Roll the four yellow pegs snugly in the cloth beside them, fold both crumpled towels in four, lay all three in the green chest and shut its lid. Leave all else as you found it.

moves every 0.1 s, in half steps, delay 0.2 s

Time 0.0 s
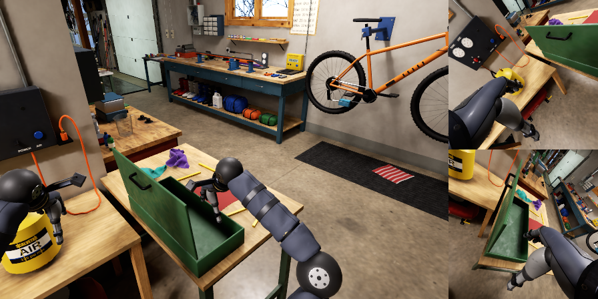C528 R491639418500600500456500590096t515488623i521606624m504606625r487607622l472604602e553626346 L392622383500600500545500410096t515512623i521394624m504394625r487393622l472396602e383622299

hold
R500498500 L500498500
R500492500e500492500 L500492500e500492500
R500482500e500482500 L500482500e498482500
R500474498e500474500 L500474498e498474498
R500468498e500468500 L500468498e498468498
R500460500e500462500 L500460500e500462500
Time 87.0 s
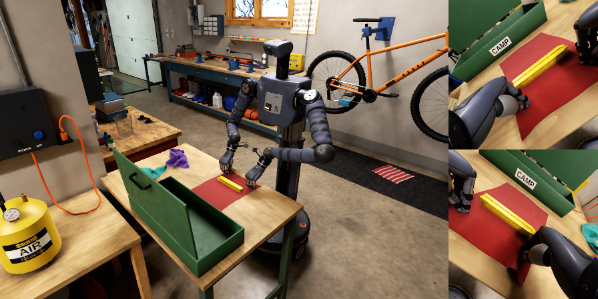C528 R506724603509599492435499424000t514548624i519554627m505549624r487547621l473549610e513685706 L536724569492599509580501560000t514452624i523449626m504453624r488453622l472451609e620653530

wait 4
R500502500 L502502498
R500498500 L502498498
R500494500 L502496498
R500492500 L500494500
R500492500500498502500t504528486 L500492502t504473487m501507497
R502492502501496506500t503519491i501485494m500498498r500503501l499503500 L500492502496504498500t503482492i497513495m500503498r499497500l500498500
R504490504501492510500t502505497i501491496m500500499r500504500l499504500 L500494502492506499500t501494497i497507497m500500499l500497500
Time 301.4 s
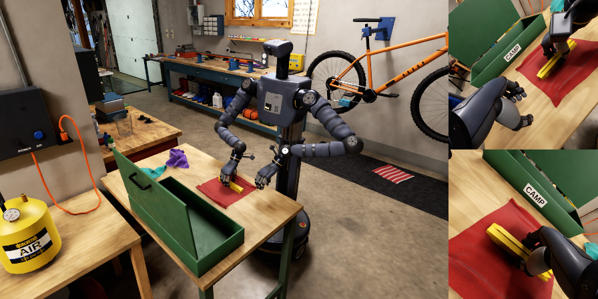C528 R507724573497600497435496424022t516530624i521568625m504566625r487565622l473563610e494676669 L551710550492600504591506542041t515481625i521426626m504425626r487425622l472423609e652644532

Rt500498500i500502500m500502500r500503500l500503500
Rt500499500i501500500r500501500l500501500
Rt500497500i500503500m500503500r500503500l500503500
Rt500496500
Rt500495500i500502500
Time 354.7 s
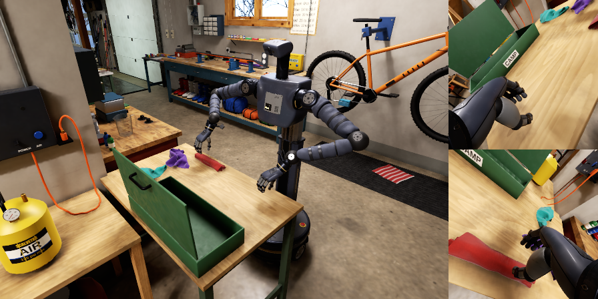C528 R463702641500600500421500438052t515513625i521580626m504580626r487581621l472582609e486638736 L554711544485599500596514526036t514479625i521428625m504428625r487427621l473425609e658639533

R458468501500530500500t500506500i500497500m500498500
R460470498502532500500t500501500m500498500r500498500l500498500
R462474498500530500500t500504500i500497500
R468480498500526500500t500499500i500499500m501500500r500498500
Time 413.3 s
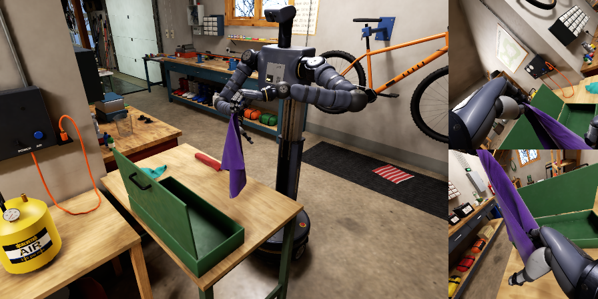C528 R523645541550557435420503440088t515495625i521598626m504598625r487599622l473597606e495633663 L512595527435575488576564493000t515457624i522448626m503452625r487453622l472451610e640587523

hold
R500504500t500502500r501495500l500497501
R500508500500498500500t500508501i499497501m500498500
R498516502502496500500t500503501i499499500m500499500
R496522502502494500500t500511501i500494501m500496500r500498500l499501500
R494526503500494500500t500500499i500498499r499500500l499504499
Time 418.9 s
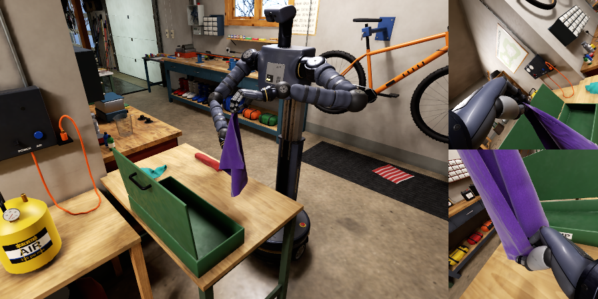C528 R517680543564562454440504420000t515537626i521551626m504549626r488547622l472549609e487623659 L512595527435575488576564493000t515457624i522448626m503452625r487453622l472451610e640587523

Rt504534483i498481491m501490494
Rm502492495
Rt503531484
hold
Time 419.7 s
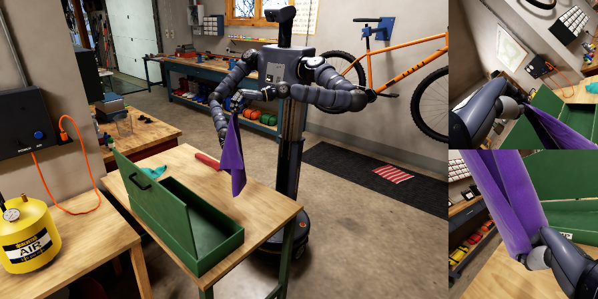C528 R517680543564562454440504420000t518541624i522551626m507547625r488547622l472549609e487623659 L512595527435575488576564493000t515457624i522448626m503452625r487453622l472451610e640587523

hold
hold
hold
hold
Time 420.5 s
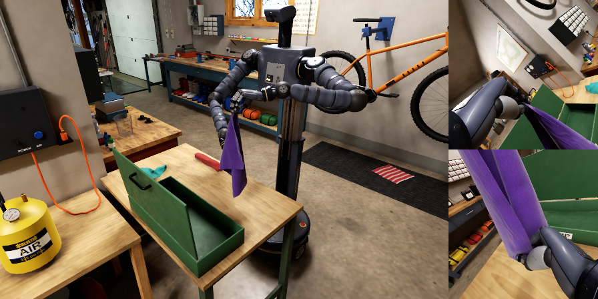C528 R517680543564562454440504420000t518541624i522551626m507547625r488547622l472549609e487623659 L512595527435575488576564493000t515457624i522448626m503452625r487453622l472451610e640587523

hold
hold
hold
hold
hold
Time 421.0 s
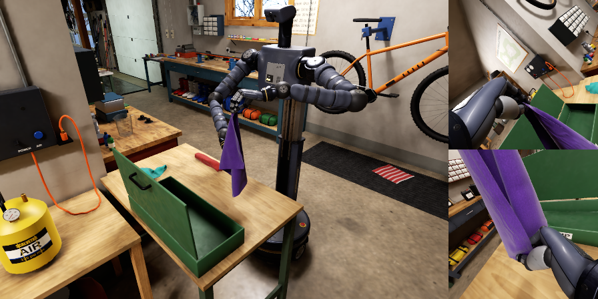C528 R517680543564562454440504420000t518541624i522551626m507547625r488547622l472549609e487623659 L512595527435575488576564493000t515457624i522448626m503452625r487453622l472451610e640587523

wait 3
R496498504500500502500 L504502500502498500500
R491494511501502506500 L510504497502494498500
R484490522503502510500 L519508494502488496500
R479484530503502512500e483496532 L527514491502482496500
R473480533504502514500 L531518489502478496500
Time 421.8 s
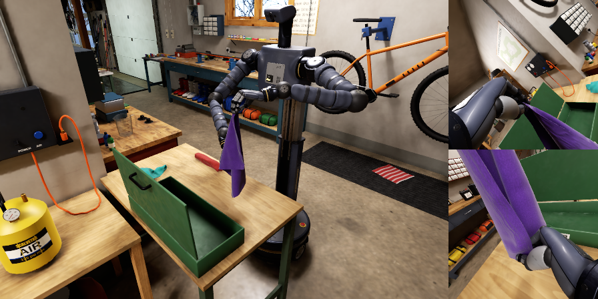C528 R515679546560566455439502421000t518541624i522551626m507547625r488547622l472549609e486624662 L515597526438577485578563499000t515457624i522448626m503452625r487453622l472451610e642587524

R476478535504502516500 L533520486503476494500e523504508
R477478533504504518500 L532522484503474494500
R481476528504504518500 L532524484503476494500
R483474524506504519500 L534526484503478494500
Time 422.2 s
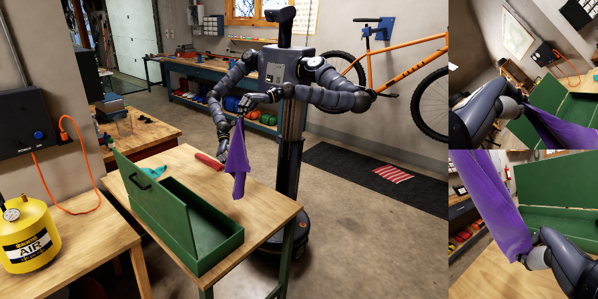C528 R510675553552573455437497423000t518541624i522551626m507547625r488547622l472549609e483623670 L521601523444579477579560512000t515457624i522448626m503452625r487453622l472451610e647589526

R484472522506504521500 L534528484503482494500
R488470521507504523500 L532532482503484494500
R488470521507506523500 L532534480503484494500
R490470519506506521500 L532536480505484493500
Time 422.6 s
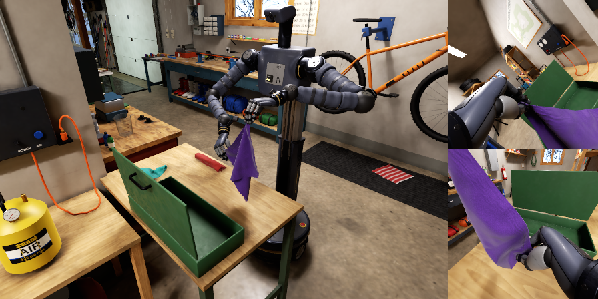C528 R505669558536583457435490425000t518541624i522551626m507547625r488547622l472549609e481622674 L530608518452583471579555527000t515457624i522448626m503452625r487453622l472451610e651590528

R490470519506506521500 L532538482505484493500
R490468517506504521500e488484497 L532540482505484491500
R492468515506504521500e489482493 L530540485503484492500
R491470513506506521500 L529540485503484494500
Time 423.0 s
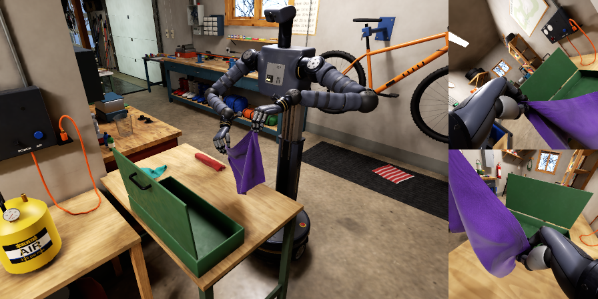C528 R502662562521589460434483427000t518541624i522551626m507547625r488547622l472549609e479620676 L537616514460586469578550538000t515457624i522447626m503452625r487453622l472451610e656590530

R493470511506508521500 L527542487505484493500
R495470511506508521500 L527542489505486493500
R495470511508508521500 L525542491506488495500i496522490
R495470511508508521500 L525544491506490495500
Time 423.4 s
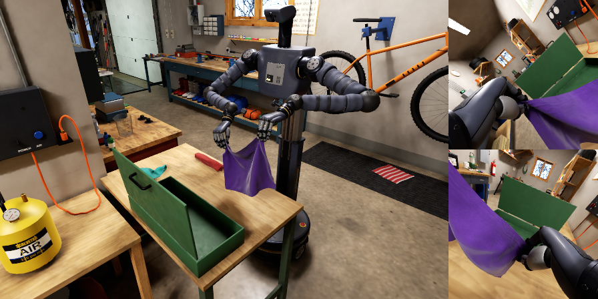C528 R500656565506593463434476429000t518541624i522551626m507547625r488547622l472549609e478618673 L542624512467589468576546547000t515457624i522447626m503452625r487453622l472451610e658590531

R495468509506508521500 L525546491506490495500
R495470507506508521500 L525546491506490495500
R495470507506510521500e499490472 L523544493504490496500
R497472506506510519500e497488472 L520542496504490496500
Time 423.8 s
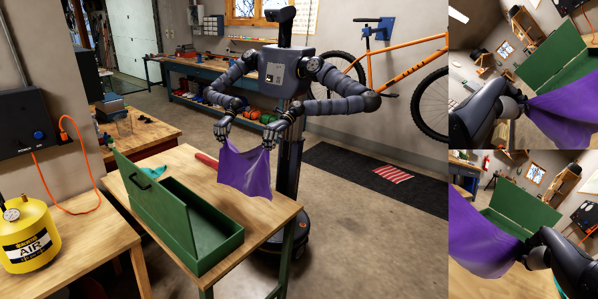C528 R498649567487594469433468432000t518541624i522551626m507547625r488547622l472549609e478617669 L549636509472591469573541556000t515457624i523447626m503452625r487453622l472451610e660591533

R498476504506508517500 L518540498506492495500
R498482504504504514500 L512530499504494498500
R500488502503502508500 L508518499
R500494502500502504500
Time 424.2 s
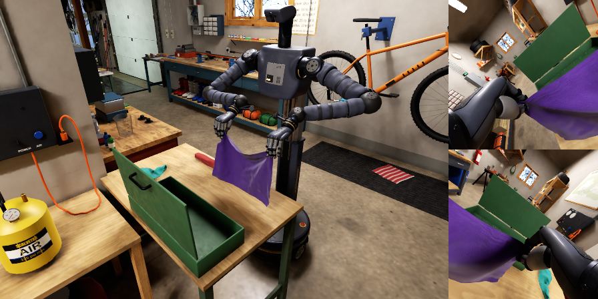C528 R497644568475593473434463434000t518541624i521551626m507547625r488547622l472549609e478615664 L552643509476593470570537560000t515457624i523447626m503452625r487453622l472451610e661593534

hold
hold
hold
hold
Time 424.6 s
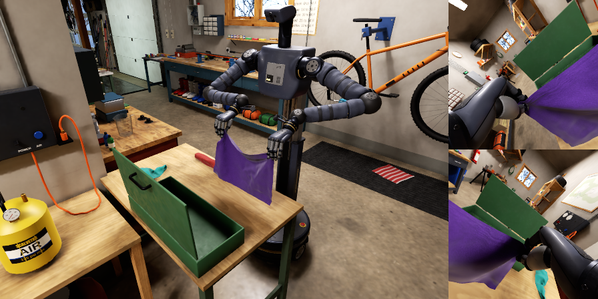C528 R497644568473593473434462435000t518540624i521551626m507547625r488547622l472549609e478615663 L553644509476592470570537560000t515457624i523447626m503452625r487453622l472451610e661593534

hold
hold
hold
hold
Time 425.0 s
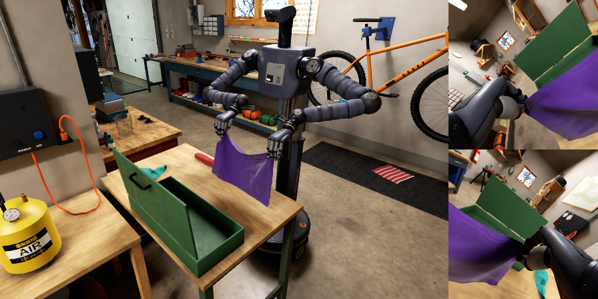C528 R497644568473593473434462435000t518540624i521551626m507547625r488547622l472549609e478615663 L552644509476592470570537560000t515457624i523447626m503452625r487453622l472451610e661593534

hold
hold
hold
hold
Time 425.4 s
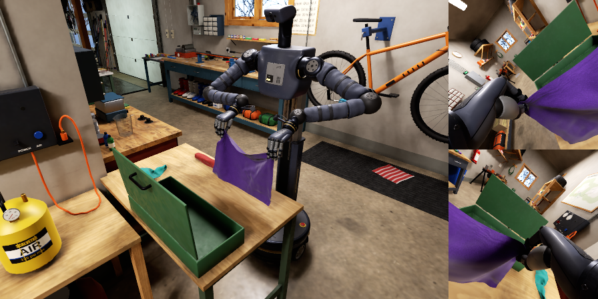C528 R497644568473593473434462435000t518540624i521551626m507547625r488547622l472549609e478615663 L552644509476592470570537560000t515457624i523447626m503452625r487453622l472451610e661593534

hold
hold
hold
hold
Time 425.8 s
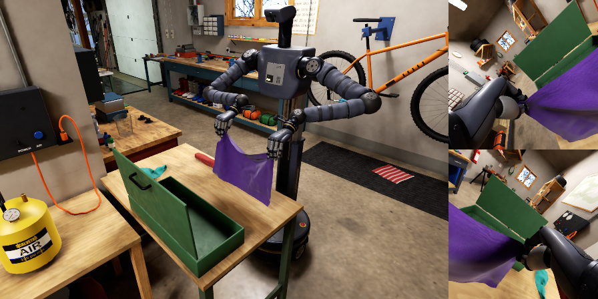C528 R497644568473593473434462435000t518540624i521551626m507547625r488547622l472549609e478615663 L552644509476592470570537560000t515457624i523447626m503452625r487453622l472451610e661593534

R504502504 L505502506
R509504511498500502500 L511502509498500502500
R518508520495500507500 L522504516495498507500
R525512529491500509500 L533506523491498509500
R532514537489500511500 L539510530491500511500
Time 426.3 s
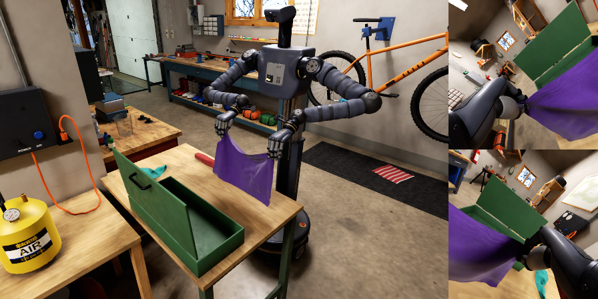C528 R498644570472592472435461435000t518540624i521551626m507547625r488547622l472549609e479617664 L554644510475592469570539560000t515457624i523447626m503452625r487453622l472451610e663592535

R534516538489500511500e510520517 L542510532489500511500
R536518536489500511500e512520515 L540512532489500511500
R534520534489500511500e516522514 L538516530489500513500
R534522533489500511500e518524514 L536516530489500513500
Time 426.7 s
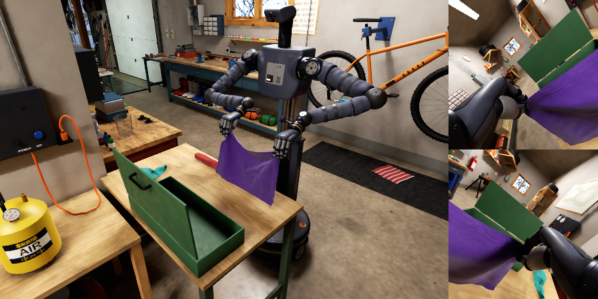C528 R506648578464586464439449439000t518540624i521551626m507546625r488547622l472549609e481621668 L563646517467586462565550557000t515457624i523447626m503452625r487453622l472451610e670587538

R536522532491500511500e518524514 L536516532491500511500
R536522534493500509500e519522512 L536516532493500509500
R534522533493500507500e519522512 L534518533493500507500
R534524533493500507500 L534520531493500507500
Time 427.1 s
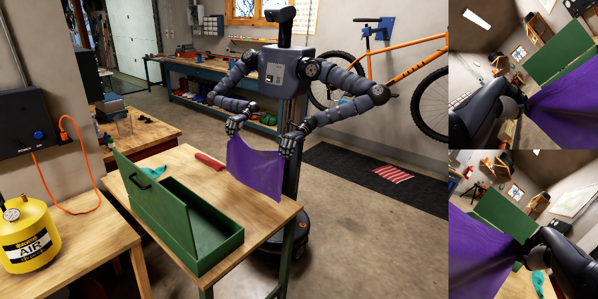C528 R512652584458581459443441443000t518540624i521551626m507546625r488547622l472549609e485626671 L570649523460581457561558553000t515457624i523447626m503452624r487453622l472451610e673585540

R534526531495500507500e528530521 L534522531495500507500
R534526531495500507500e536536530 L534524531495500507500
R534526531494500505500e538536538 L532524531495500507500
R529526529494500505500e539534540 L529522529495500507500
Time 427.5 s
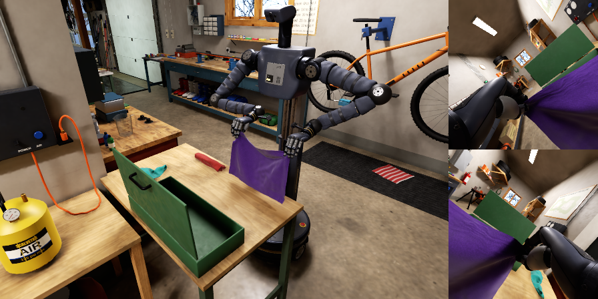C528 R520657592454576454446435446000t518540624i521551626m507546625r488547622l472549609e492633676 L578654530456576452557565550000t515457624i523447626m503452624r487453622l472451610e674586542

R525524525495500507500e536528538 L527522525494500505500
R518518518496500504500e530520531 L520516518496500502500
R511512511496500502500e520512520 L511510511498500502500
Re509506511 L504506504
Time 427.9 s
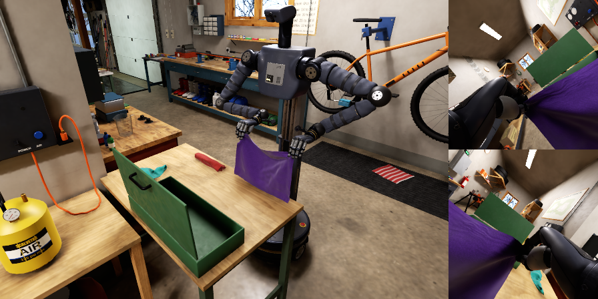C528 R526662597451573452449432448000t518540624i521551626m507546625r488547622l472549609e499639684 L583658535453573450555568548000t515457624i523447626m503452624r487453622l472451610e676589544

hold
hold
hold
hold
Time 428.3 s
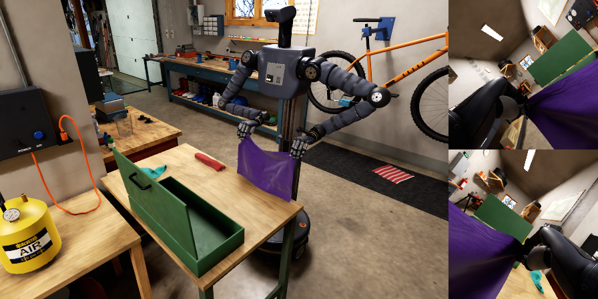C528 R527663597451572451449431449000t518540624i521551626m507546625r488547622l472549609e500640685 L584659536452572450554569547000t515457624i523447626m503452624r487453622l472451610e676590544

hold
R500504498 L498504498
R498512496502500500500 L496510496
R493522493502500498500 L491522493502500498500
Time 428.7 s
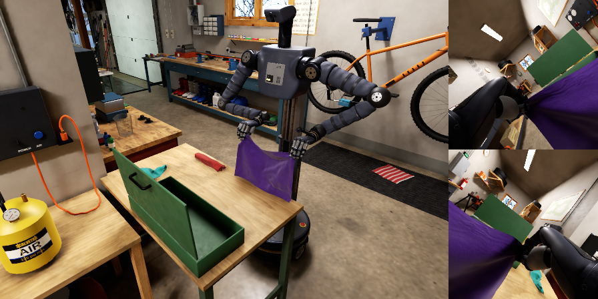C528 R527663597451572451449431449000t518540624i521551626m507546625r488547622l472549609e500640685 L584659536452572450554569547000t515457624i523447626m503452624r487453622l472451610e676590544

R489530491502500498500 L489530489
R485532488504500498500 L484534486502500496500
R482534484504500496500 L482534482502500496500
R480530482504500496500 L480530480504500496500
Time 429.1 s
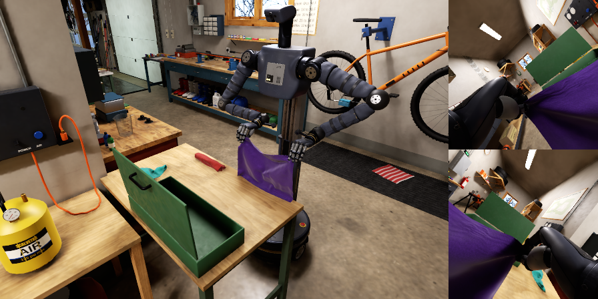C528 R524669595452574453448433448000t518540624i521551626m507546625r488547622l472549609e501640685 L582665534454573451556568548000t515457624i523447626m503452624r487453622l472451610e675595545

R478528480504500496500e489494489 L477528478506500495500e485522496
R476524479506500495500 L475526477506500495500
R473524477506500495500 L471524475503500494500
R471522473506500495500 L471522475503500494500
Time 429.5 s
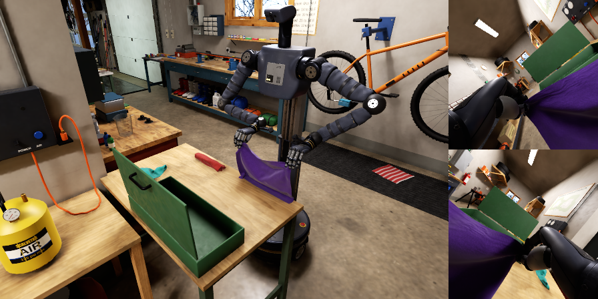C528 R521675592454576454446435446000t518540624i521551626m507546625r488547622l472549609e499639683 L577671529456576453558565550000t515457624i523447626m503452624r487453622l472451610e672600545

R471522473506500495500 L471522475506500495500
R471520473505500493500 L471522473506500495500
R471520473e488490485 L469522471505500493500
R469520471504498496500 L471520471505500493500
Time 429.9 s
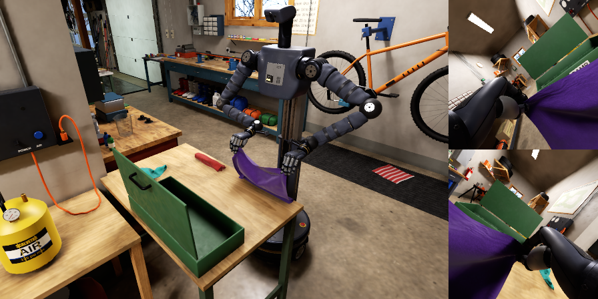C528 R514681585458580458443441443000t518540624i521551626m507546625r488547622l472549609e498638680 L570677523459580456560560552000t515457624i523447626m503452624r487453622l472451610e668605545

R471520473506498495500 L471520471504500496500
R471520473506500495500 L471522473504500496500
R473520475505500493500 L471522475505500493500
R471520475505500493500 L471520473505498493500
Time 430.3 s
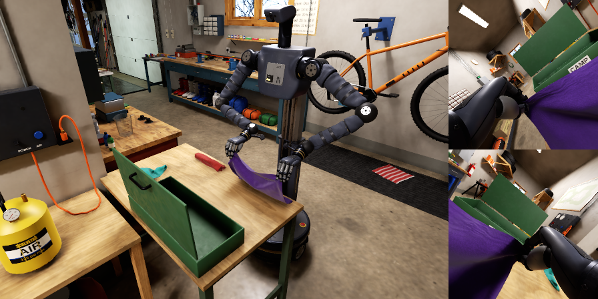C528 R508685580460583461442444441000t518540624i521551626m507546625r488547622l472549609e496636677 L565681518462582458563556554000t515457624i523447626m503452624r487453622l472451610e664610544

R471520475506500495500 L471520473504498496500
R471520473504500496500e493492477 L471522473504500496500
R471520473504500496500 L471522473505500493500
R471518473506500495500 L471520473505500493500e466510488
